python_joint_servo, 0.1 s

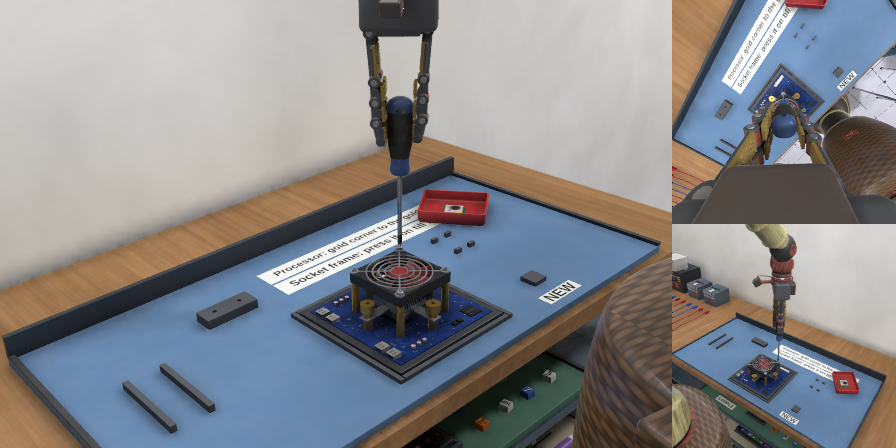R joints -11 1 30 100 0 48 47, 520 99 260, 0 0 -100, -59 -81 0, 31. Torso joints 256. Camera -304 622 596, 80 -41 -43, -48 -88 -4
arm.servo_j([-0.196, 0.018, 0.526, 1.747, 0.004, 0.842, 0.826])
arm.gripper.move(0.031)
torso.move(0.256)

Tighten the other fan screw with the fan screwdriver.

arm.servo_j([-0.193, 0.021, 0.524, 1.744, 0.005, 0.847, 0.351])
arm.gripper.move(0.022)
